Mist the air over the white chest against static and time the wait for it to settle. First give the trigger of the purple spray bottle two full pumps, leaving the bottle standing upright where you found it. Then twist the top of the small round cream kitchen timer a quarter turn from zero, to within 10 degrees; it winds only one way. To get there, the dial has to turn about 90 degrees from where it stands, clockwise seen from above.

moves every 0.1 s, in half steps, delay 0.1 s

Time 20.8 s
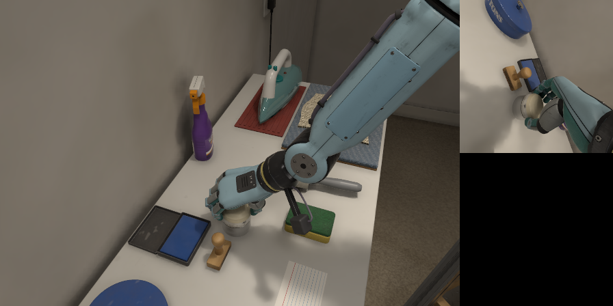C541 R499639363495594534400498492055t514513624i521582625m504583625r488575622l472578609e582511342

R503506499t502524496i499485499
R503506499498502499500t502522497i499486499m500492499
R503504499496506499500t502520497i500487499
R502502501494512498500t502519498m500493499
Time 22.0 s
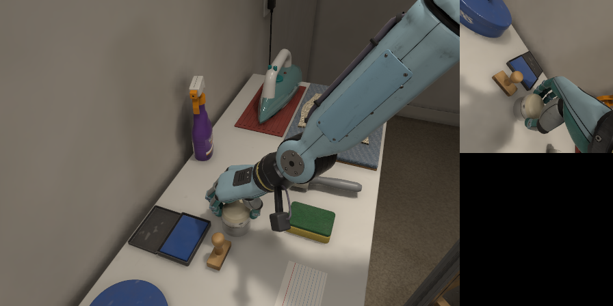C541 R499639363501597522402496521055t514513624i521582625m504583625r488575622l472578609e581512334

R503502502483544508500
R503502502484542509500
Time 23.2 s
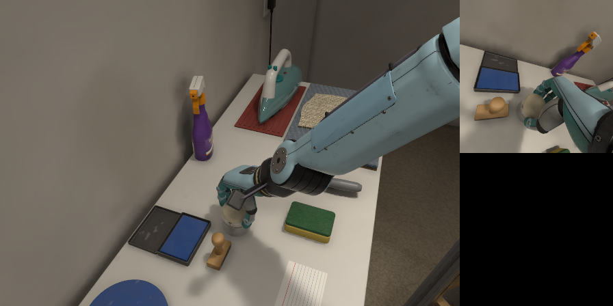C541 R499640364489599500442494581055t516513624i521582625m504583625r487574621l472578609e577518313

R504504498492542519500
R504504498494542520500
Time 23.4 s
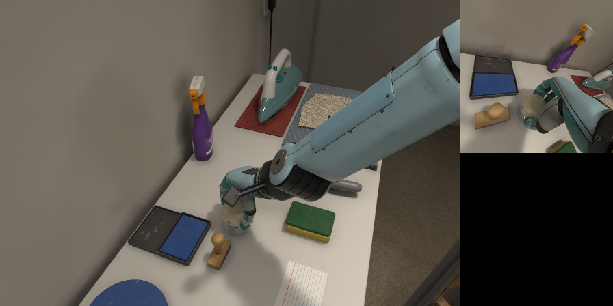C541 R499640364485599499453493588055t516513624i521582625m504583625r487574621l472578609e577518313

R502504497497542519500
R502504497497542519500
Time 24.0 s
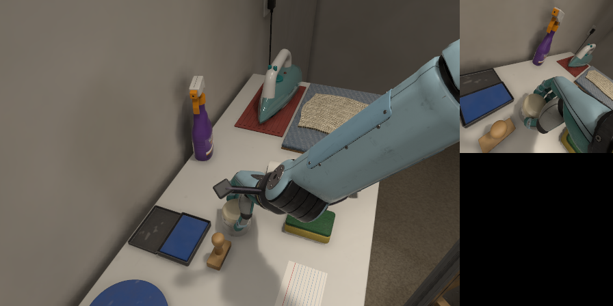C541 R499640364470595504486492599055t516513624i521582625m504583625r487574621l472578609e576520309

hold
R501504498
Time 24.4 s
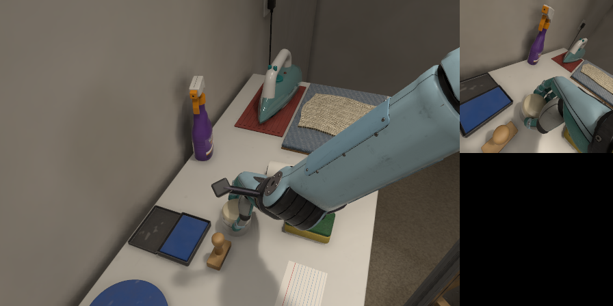C541 R499640364467594507495491600055t516513624i521582625m504583625r487574621l472578609e576521308

R501502498t499512499i500492500m501496500
Rt499500500i500499500m500499500r500499500
R501500498t500499500i500501500m500501500r500501500l500501500
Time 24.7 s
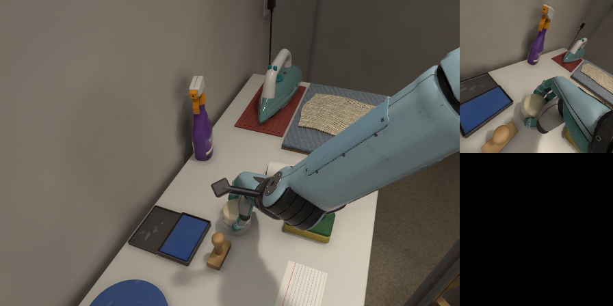C541 R499640364467594507495491600055t516513624i521583626m504583625r487574621l472578609e576521308

R501498498
R501494498t500499500i500501500m500501500r500502500l500502500
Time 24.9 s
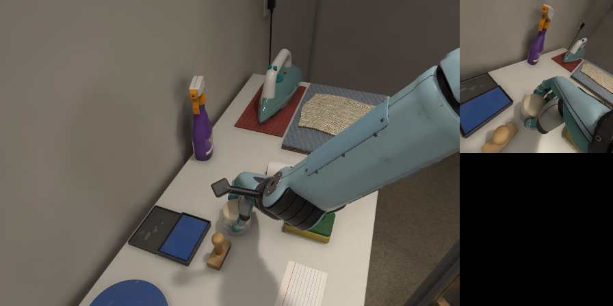C541 R499640364467594507495491600058t516511624i521584626m504584625r487575621l472578609e575521308

R501490498m500501500r500502500l500502500
R503476499t500495500i500504500m500505500r500505500l500505500
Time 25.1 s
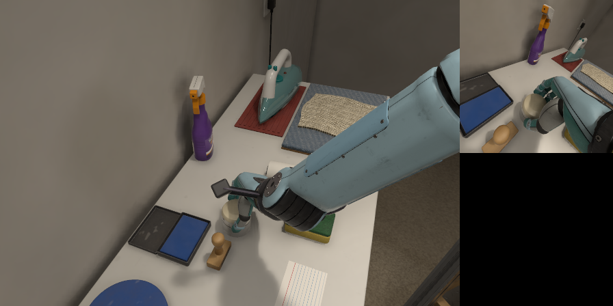C541 R499640364467594507495491600060t516510624i521585626m504585625r487576621l472579609e576521308

R503456499t500492500i500508500m500508500r500512500l500511500
R507434500t500490500i500510500m500510500r500516500l500514498
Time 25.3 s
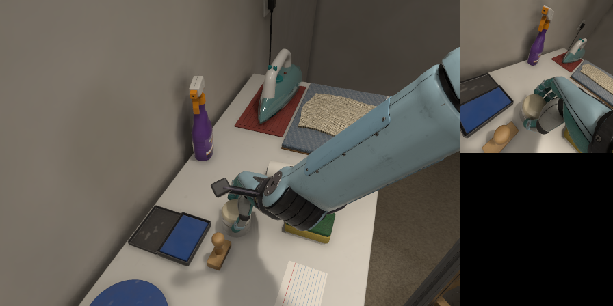C541 R499638364467594507495491600065t516508624i521587626m504588625r487579621l472583609e577519309

R514416497t499489500i500510500m500510500r500517500l500512496
R529406496t499491500i500508500m500508500r500512500l500509496
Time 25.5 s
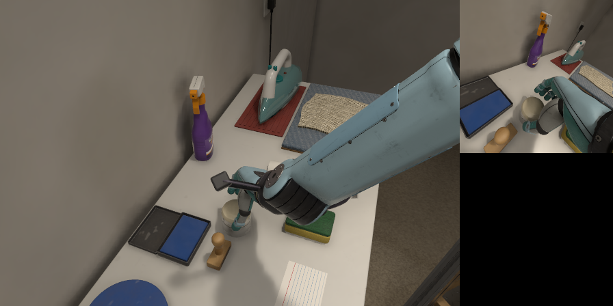C541 R499634364466594507496491600075t516503624i521593626m504593625r487588621l472591609e579517310

R543402493i500503500m500504500
R556408492m500501500
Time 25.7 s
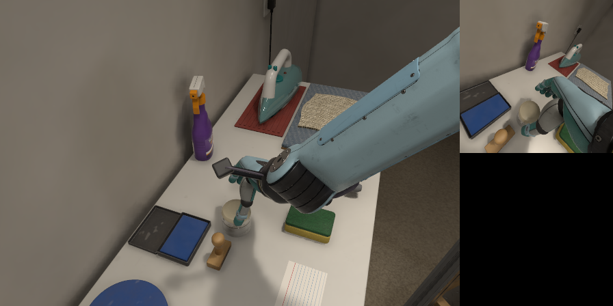C541 R502625363466594507496491599090t515495624i521600626m504600625r487599621l472596606e588509315

R558418489m500499500
R558430489
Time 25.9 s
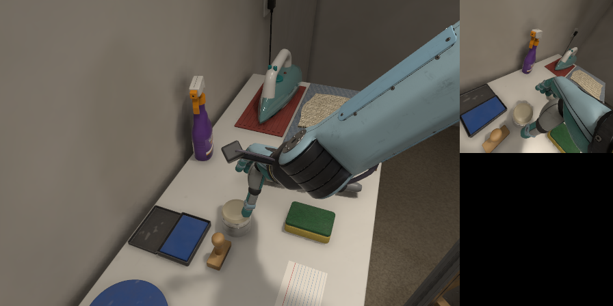C541 R505619363466594507495491600091t515494624i521599626m504600625r487599621l472598606e592507316

R550440490
R536460493
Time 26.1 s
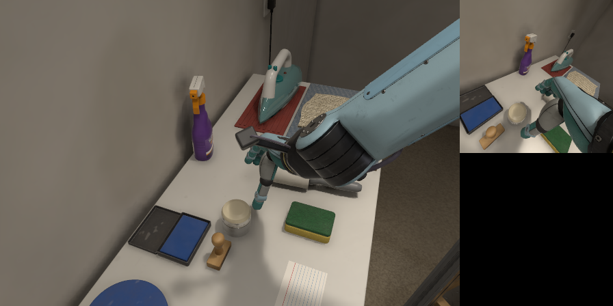C541 R510613362466594507496491600090t515494624i521599626m504599625r487599621l472598605e599503319

hold
R508492498
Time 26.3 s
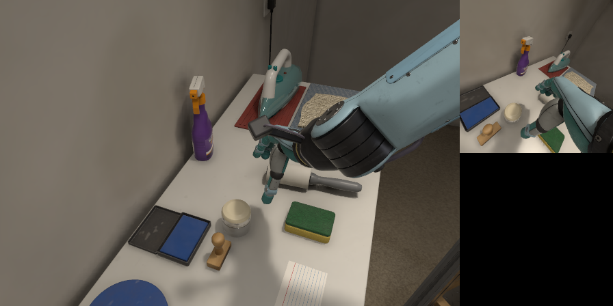C541 R513609361466594507495491599090t515494624i521599626m504599625r487599621l472598605e605500321

hold
hold
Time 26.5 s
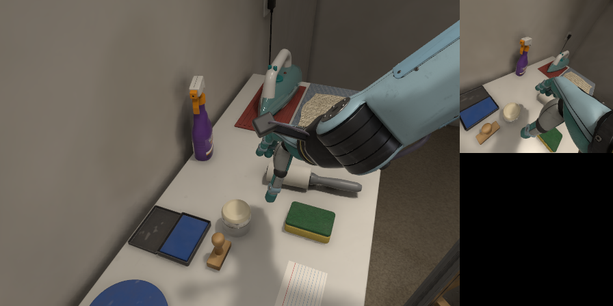C541 R514608361466594507495491600090t515494624i521599626m504599625r487599621l472598605e606500321

hold
hold
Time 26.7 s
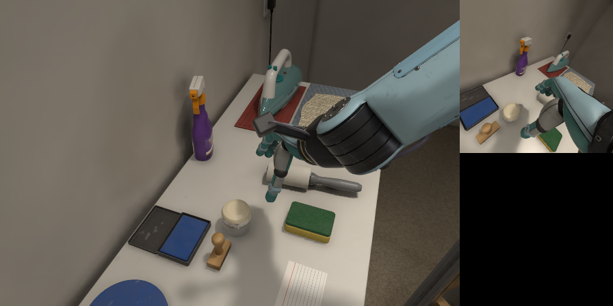C541 R514608361466594507495491600090t515494624i521599626m504599625r487599621l472598605e606499321

hold
hold
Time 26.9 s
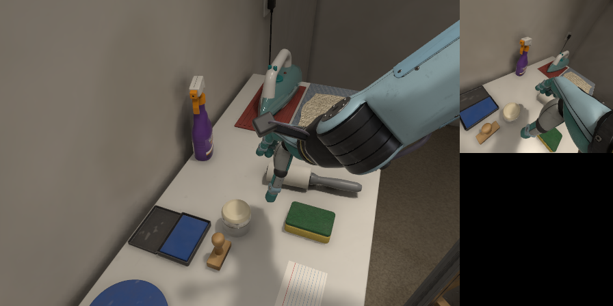C541 R514608361467594507495491600090t515494624i521599626m504599625r487599621l472598605e606499321

hold
hold
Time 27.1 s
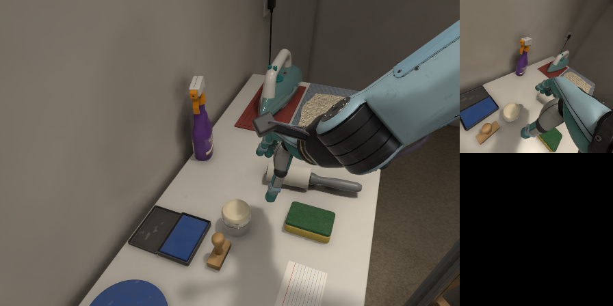C541 R514608361467594507495491600090t515494624i521599626m504599625r487599621l472598605e606499321

hold
hold
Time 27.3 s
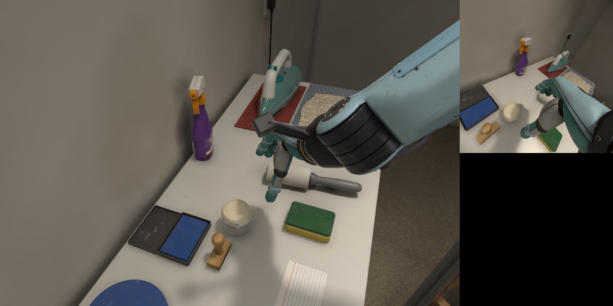C541 R514608361467594507495491600090t515494624i521599626m504599625r487599621l472598605e606500321

hold
hold
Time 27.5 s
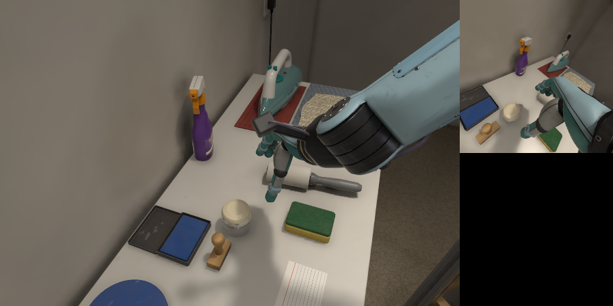C541 R514608361467594507495491600090t515494624i521599626m504599625r487599621l472598605e606500321

hold
hold
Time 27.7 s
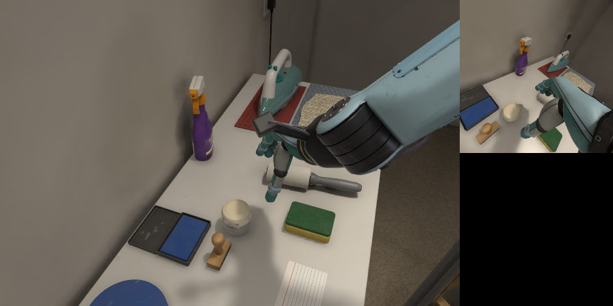C541 R514608361467594507495491600090t515494624i521599626m504599625r487599621l472598605e606500321

hold
hold
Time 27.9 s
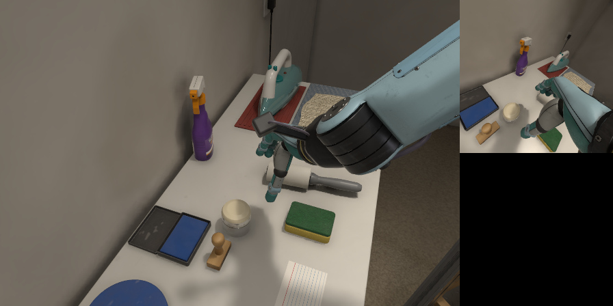C541 R514608361467594507495491600090t515494624i521599626m504599625r487599621l472598605e606500321

done
